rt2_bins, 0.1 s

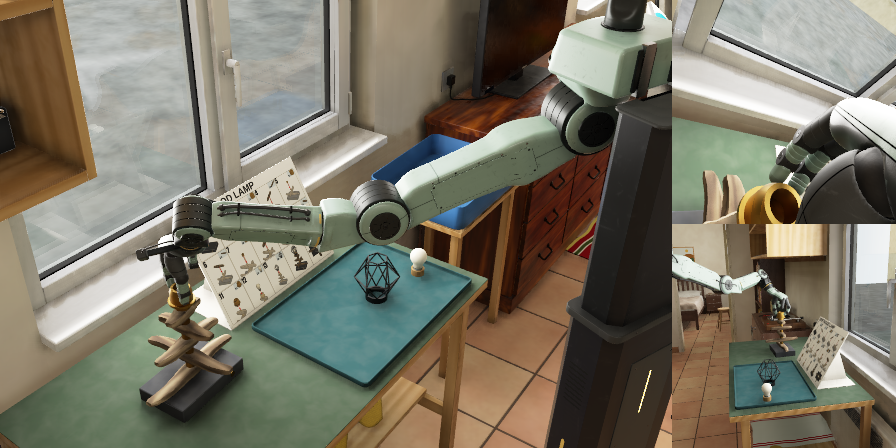R 469 669 269, 0 0 -100, 99 -13 0, 43, tips 20 24 149, 31 85 150, 8 87 150, -14 52 67. Base. Camera -765 1049 1196, 72 -45 -53, -53 -85 0

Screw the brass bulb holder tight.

0 128 128 128 128 128 147 155 128 127 128 128 129 128 128 129 128 128 128 128 128 128 128
